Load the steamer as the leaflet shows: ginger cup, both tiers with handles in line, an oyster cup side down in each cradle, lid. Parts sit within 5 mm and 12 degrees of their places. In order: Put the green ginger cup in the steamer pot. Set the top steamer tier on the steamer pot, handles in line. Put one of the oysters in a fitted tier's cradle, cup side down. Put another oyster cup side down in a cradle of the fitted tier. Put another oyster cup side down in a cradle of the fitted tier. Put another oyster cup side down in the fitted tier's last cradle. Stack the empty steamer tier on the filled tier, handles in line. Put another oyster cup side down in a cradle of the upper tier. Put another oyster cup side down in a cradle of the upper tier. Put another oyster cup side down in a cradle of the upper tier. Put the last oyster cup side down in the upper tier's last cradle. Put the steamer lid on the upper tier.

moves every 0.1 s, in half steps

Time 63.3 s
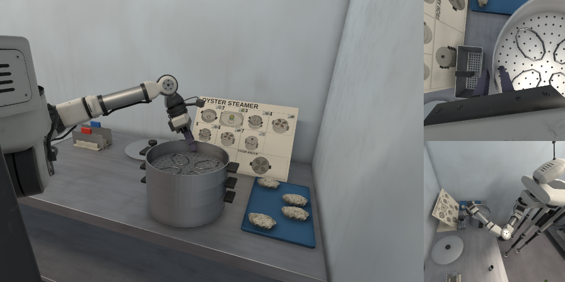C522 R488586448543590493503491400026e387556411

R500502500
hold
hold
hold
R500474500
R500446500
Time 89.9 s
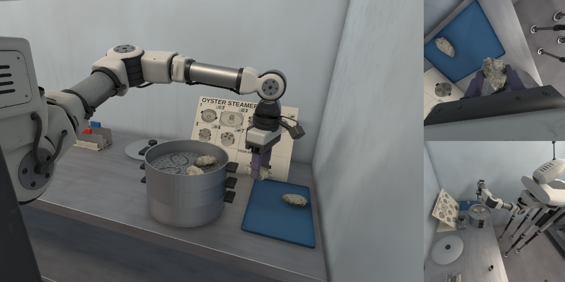C522 R533576395501600500438500421048e445515414

R435436515500556502500
R433464515500558502500
R433480517500560502500
R433492515500560502500
R433496515500560502500
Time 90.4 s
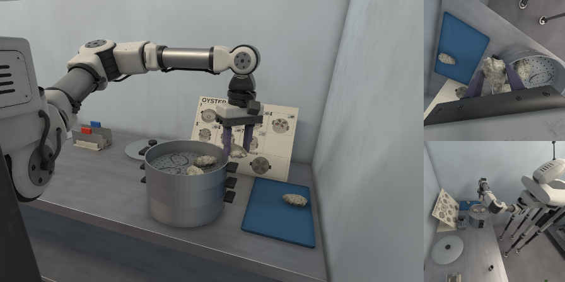C522 R516566399500600500407500462048e428514416

R433502515500560502500
R433504517500560502500
R433506517500560502500
R433506515500558500500
R433506515500558500500
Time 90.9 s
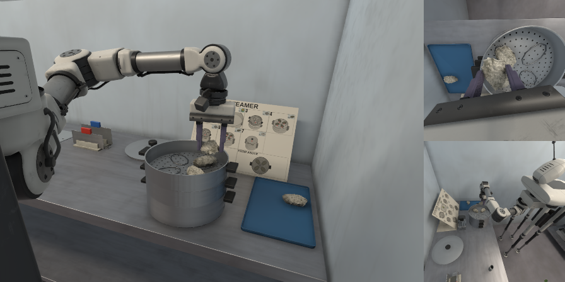C522 R499567403500600500401500514048e412521417

R433506515500560502500e432518491
R433506515500560502500e433502483
R433506515500560502500e433506481
R433508515500560502500e431502477
R433510515500560502500e431500473
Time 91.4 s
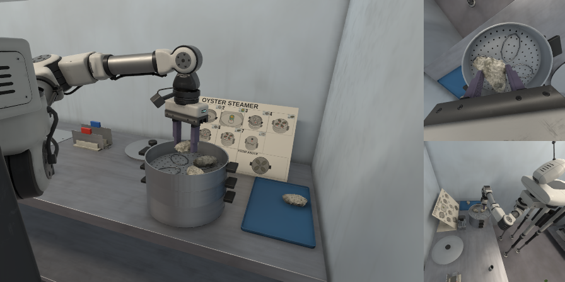C522 R482568406500600500421500562048e394525413

R437512515500556500500e435508473
R443516513500550500500e445528479
R455516510500538502500
R470512507500528502500
R486504503
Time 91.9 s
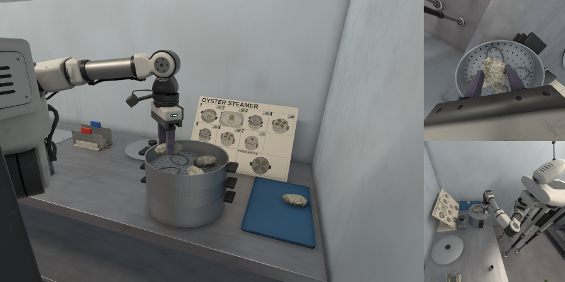C522 R470572409500600500451500587048e382529408

R494502502
R500500500500500500500
R500500500
R500502500
R500524500
R500548500
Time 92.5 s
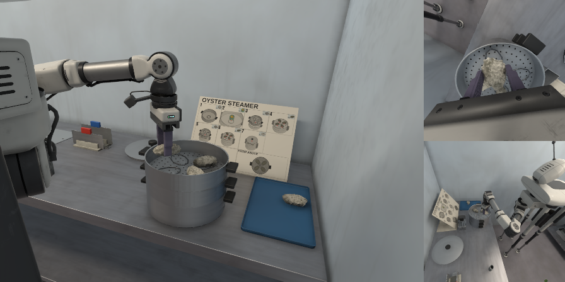C522 R469573409500600500453500588048e381531408

R500560500
R498556498
R498544498
R500532500500498500514
R500518502
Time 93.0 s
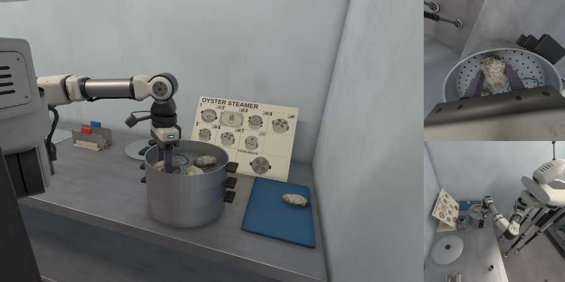C522 R469586409500600500452500588048e380537408

R500510500
hold
hold
hold
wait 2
R500474500
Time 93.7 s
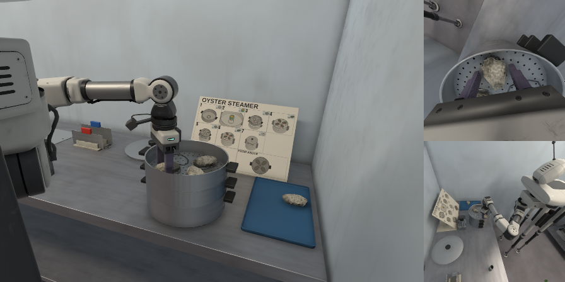C522 R469587409500600500452500588062e380538408

R502448500500498500500
R518426501500488502500
R538424504498476504500
R560444507496460506500
R576472508494448506500
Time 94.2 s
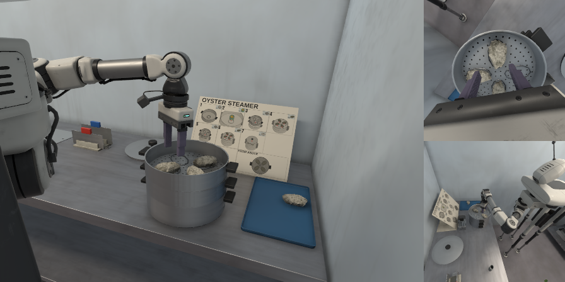C522 R475572410497600498439500579062e389527411

R584490508492444506500
R586494508492442506500
R586496508492442506500
R586498508492442504500
R586500508492442502500
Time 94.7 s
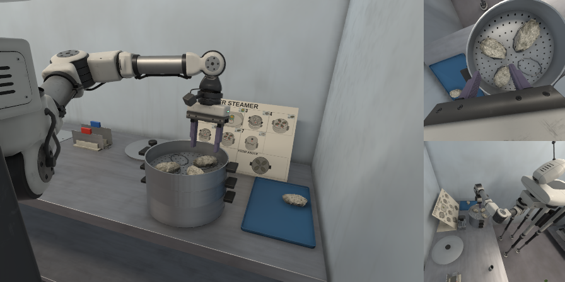C522 R499570412495599487406500535062e411521416

R586500508492442502500
R588500508490442502500e572492504
R588500508490442500500e568494501
R590504508490442498500e564502501
R590510508490442498500e560508499
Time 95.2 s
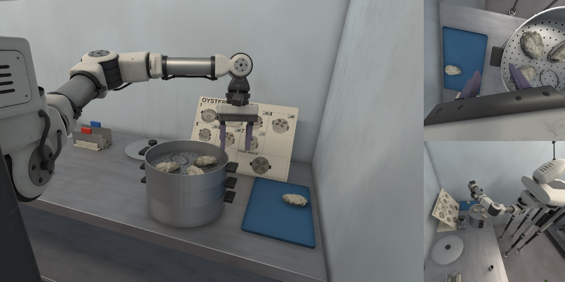C522 R522571415503597478401500484062e429520418

R590516510490442496500
R590522510492442494500
R590530510492442494500
R590540510492442494500
R589552512492442492500
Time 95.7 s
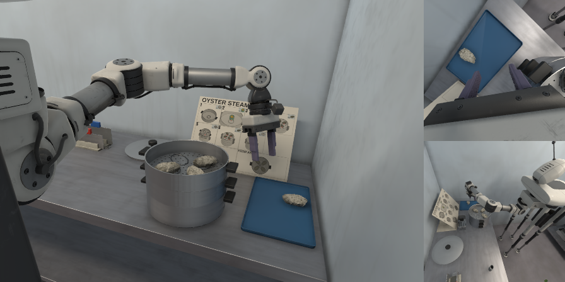C522 R545578417519595476422499437062e444524417

R589560514493442490500
R589568514494442490500
R589574514496442490500
R585572514496446490500
R575564514496452490500
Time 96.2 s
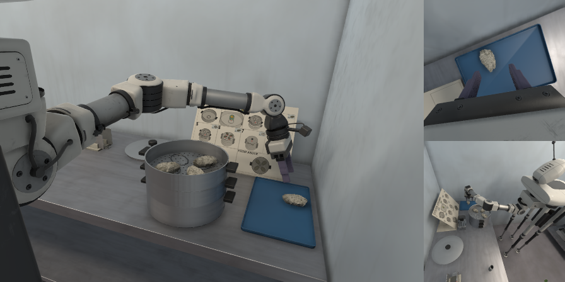C522 R565594420534592483458499409062e457533415

R558550511498462492500
R540534508500474494500
R520518503502486496500
hold
hold
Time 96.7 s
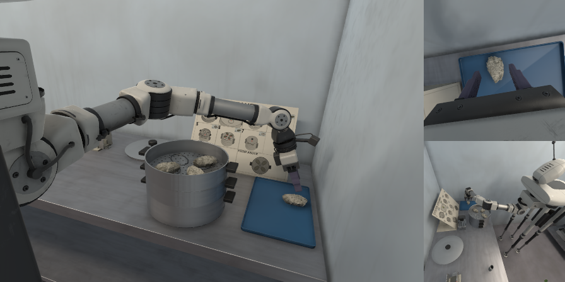C522 R574602422541591491477500403062e462536413

R500500502
hold
hold
R506520498
R512542497
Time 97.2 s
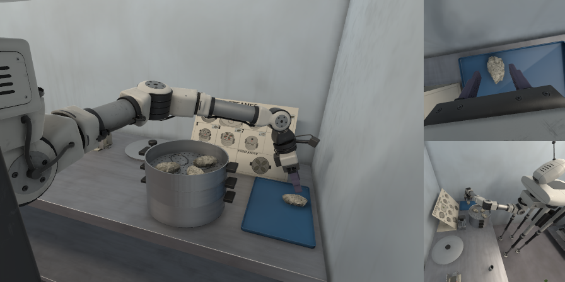C522 R575604422541591491477500403062e463537413

R512558497
R510556498498500498500
R506548500
R502538500500500500460
R500522500502500500460
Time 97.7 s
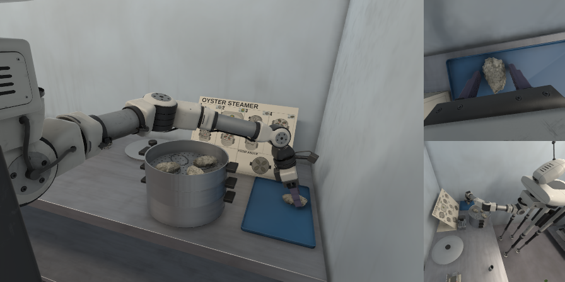C522 R577616422541591490477500403062e466545412

R500510500500500500460
R500502500500500500460
R500500500500500500460
R500500500500500500490
R500500500500500500490
R500500500500500500490
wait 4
R496476502500498500500
